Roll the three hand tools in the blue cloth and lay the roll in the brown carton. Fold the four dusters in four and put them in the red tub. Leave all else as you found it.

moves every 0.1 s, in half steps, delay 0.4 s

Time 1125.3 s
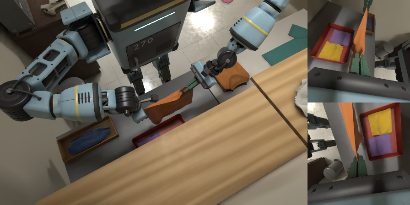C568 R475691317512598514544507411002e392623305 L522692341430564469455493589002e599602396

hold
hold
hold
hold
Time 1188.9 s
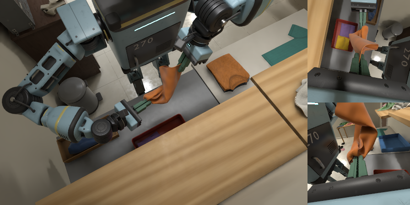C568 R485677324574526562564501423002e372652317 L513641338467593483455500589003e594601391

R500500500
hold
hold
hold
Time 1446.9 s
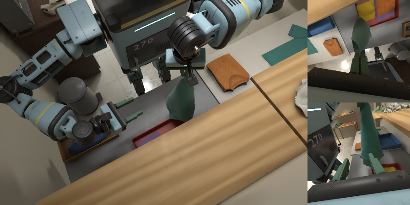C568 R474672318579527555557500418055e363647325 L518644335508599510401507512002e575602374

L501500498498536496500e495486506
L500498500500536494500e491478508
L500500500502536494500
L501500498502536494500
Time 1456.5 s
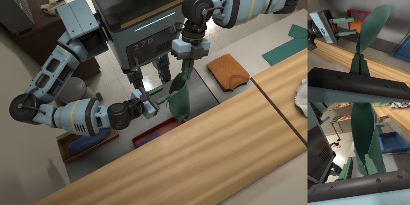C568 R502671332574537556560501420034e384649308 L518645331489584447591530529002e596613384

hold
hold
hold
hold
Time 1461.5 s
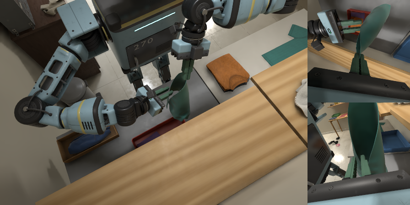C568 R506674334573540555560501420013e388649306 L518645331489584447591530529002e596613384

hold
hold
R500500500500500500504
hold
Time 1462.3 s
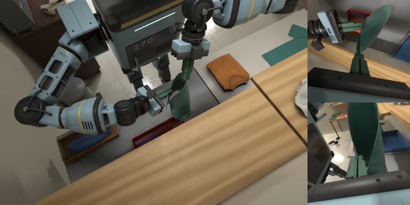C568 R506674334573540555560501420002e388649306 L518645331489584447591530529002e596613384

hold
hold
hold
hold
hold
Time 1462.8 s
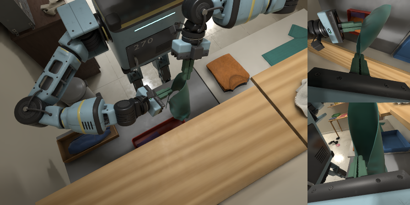C568 R506674334573540555560501420002e388649306 L518645331489584447591530529002e596613384

R498494499506508505500 L503502503
R494488498514518512500 L508502506
R494486498515522513500 L509502508
R495484496515522513500 L509502508
R497484497515520513500 L510504506
R495486496515520513500e489470507 L510504506
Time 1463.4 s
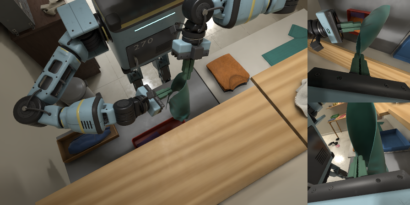C568 R506673334574540554556505418002e388648306 L518645331489584447591530529002e596613384

R495486496515520513500 L510502506
R497482497517520511500 L512502507
R498484499520516514500 L513504506
R497484497521514515500 L512502505
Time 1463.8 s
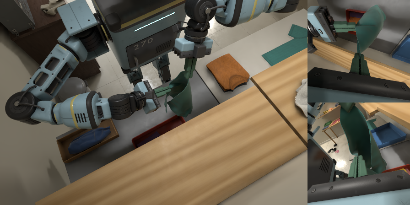C568 R505670333578542547543518412002e384644307 L520645332489584447591530529002e598614386

R498482496521514512500 L512502505
R497482497521512512500 L512504505
R498482499522512514500 L510504506
R500480497522514514500 L512502505
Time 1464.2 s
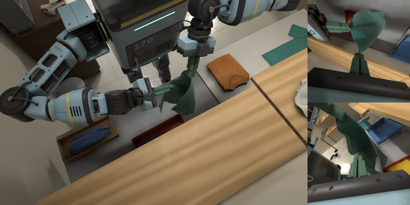C568 R504666333580545541526536410002e383638308 L523646334489584447591530529002e600615389

R500480497522514514500 L515502504
R500482497521512512500e502480501 L512502505
R498488499512506507500 L507500504
hold
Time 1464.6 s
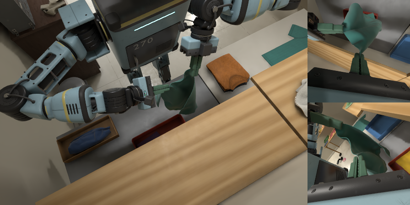C568 R503662332579546540512553416002e382635309 L526647335489584447591530529002e602616391

R500500500
hold
hold
hold
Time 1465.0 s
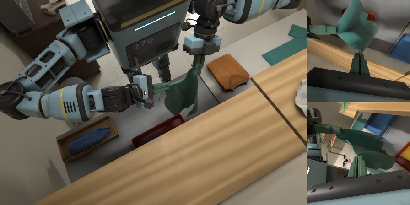C568 R503659332578547541503563422002e383631309 L528647336489584447591530529002e604617393

hold
hold
hold
hold
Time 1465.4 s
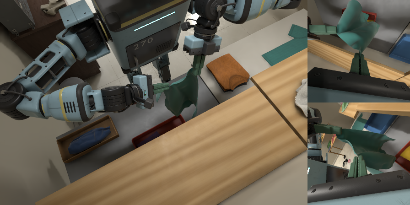C568 R503659332578547541503563422002e383631309 L528647336489584447591530529002e604617393

hold
hold
hold
hold
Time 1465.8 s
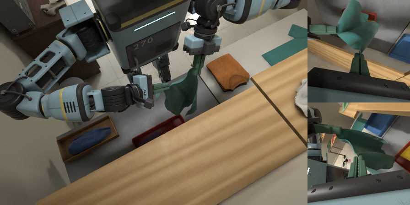C568 R503659332578547541503563422002e383631309 L528647336489584447591530529002e604617393

hold
hold
hold
hold
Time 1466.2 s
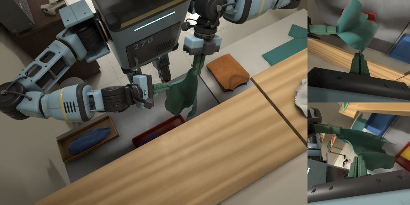C568 R503659332578547541503563422002e383631309 L528647336489584447591530529002e604617393

hold
hold
hold
hold
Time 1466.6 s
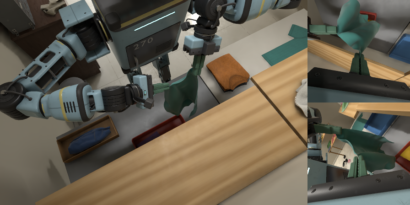C568 R503659332578547541503563422002e383631309 L528647336489584447591530529002e604617393

hold
hold
hold
hold
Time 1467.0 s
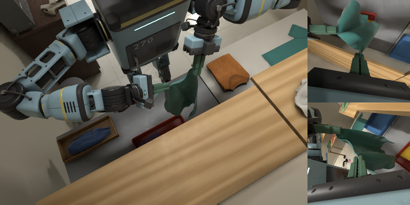C568 R503659332578547541503563422002e383631309 L528647336489584447591530529002e604617393

hold
hold
hold
hold
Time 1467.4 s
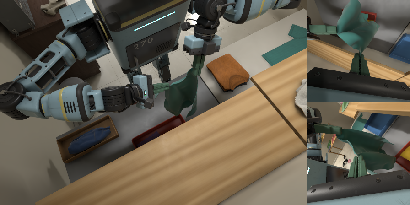C568 R503659332578547541503563422002e383631309 L528647336489584447591530529002e604617393

hold
hold
hold
hold
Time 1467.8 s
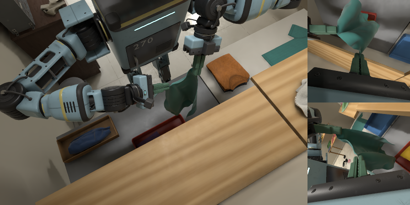C568 R503659332578547541503563422002e383631309 L528647336489584447591530529002e604617393

hold
hold
hold
R502508501492496494500 L494498498
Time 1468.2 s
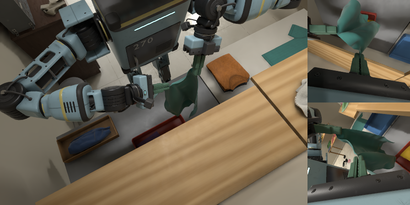C568 R503659332578547541503563422002e383631309 L528647336489584447591530529002e604617393

R503516503483490489500 L488496495
R500518503479488488500 L487496494
R500518503478486486500 L487496494
R503518503478486486500 L487496494
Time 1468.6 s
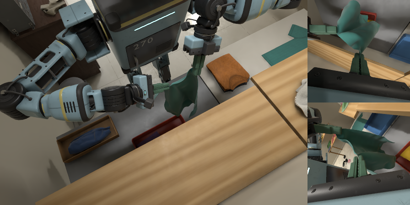C568 R503659332579547541504562422002e383631309 L528647336489584447591530529002e604617393

R503518503478488486500 L490498494
R503516503478488486500 L490498494
R503516503478486486500 L488498495
R503518503480484486500 L488496495
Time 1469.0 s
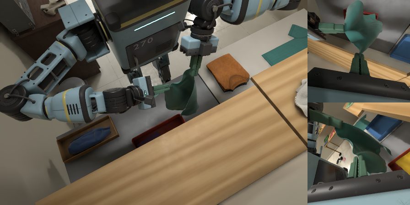C568 R504663332579545541517548414002e383635309 L525646335489584447591530529002e602616390

R503516503482482487500e507516495 L490496494
R503516503485480487500e511516493 L490498494
R505516504485480487500e511522493 L490498494
R505516504485480487500 L490498494
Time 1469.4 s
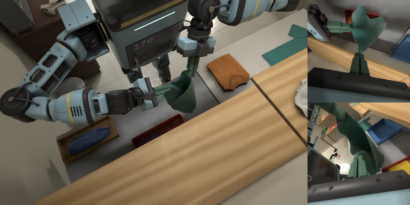C568 R504667333580544542531530410002e383639308 L522646333489584447591530529002e600615388

R503514503485478487500 L490498494
R503516503485478487500 L490498494
R504514501486480488500 L490498494
R503508500491488495500
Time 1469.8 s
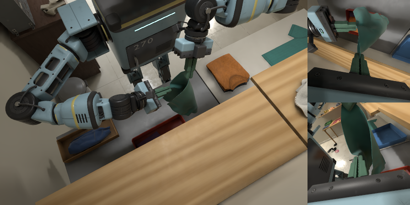C568 R505671334577541548546515413002e385643307 L520645332489584447591530529002e598614386

R500502500
R499502502498500499500
hold
R500500500
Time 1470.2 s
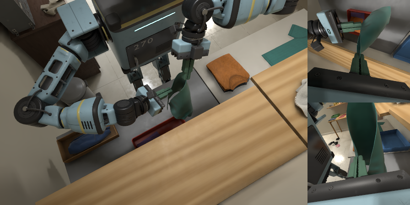C568 R506674334573540555560501420002e388649306 L518645331489584447591530529002e596614384

hold
hold
hold
hold
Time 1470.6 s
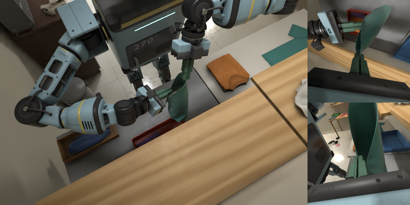C568 R506674334573540555560500420002e388649306 L518645331489584447591530529002e596614384

hold
hold
hold
hold
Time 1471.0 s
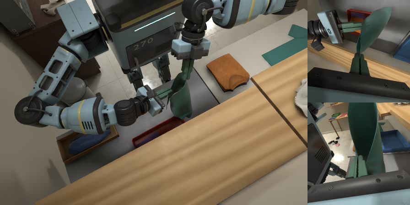C568 R506674334573540555560500420002e388649306 L518645331489584447591530529002e596614384

hold
hold
hold
hold
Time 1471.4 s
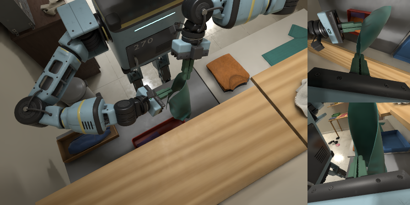C568 R506674334573540555560500420002e388649306 L518645331489584447591530529002e596614384

hold
hold
hold
hold
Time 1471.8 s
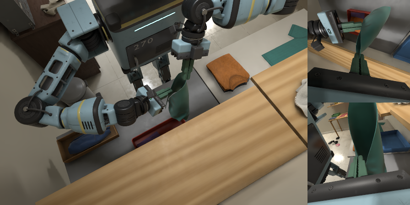C568 R506674334573540555560500420002e388649306 L518645331489584447591530529002e596614384

hold
hold
hold
hold
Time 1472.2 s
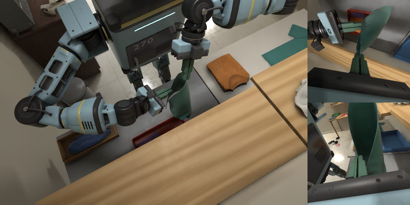C568 R506674334573540555560500420002e388649306 L518645331489584447591530529002e596614384

hold
hold
hold
hold
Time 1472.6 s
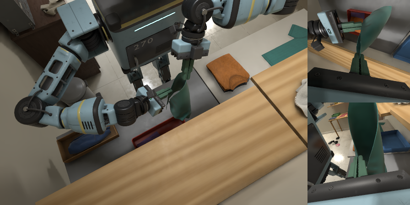C568 R506674334573540555560500420002e388649306 L518645331489584447591530529002e596614384

hold
hold
hold
hold
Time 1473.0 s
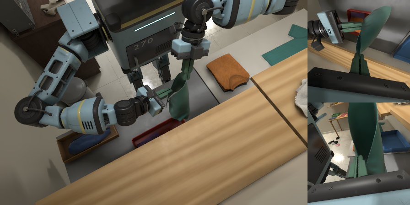C568 R506674334573540555560500420002e388649306 L518645331489584447591530529002e596614384

hold
hold
hold
hold
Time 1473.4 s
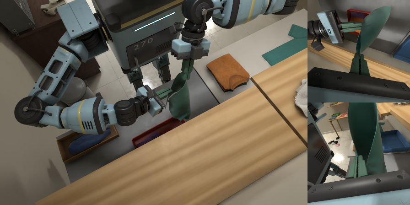C568 R506674334573540555560500420002e388649306 L518645331489584447591530529002e596614384

hold
hold
hold
hold
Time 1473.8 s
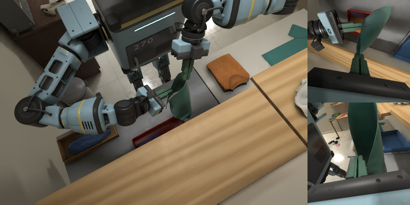C568 R506674334573540555560500420002e388649306 L518645331489584447591530529002e596614384

hold
hold
hold
hold
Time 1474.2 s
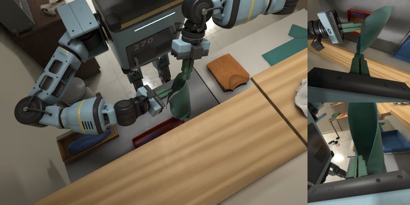C568 R506674334573540555560500420002e388649306 L518645331489584447591530529002e596614384

hold
hold
hold
hold
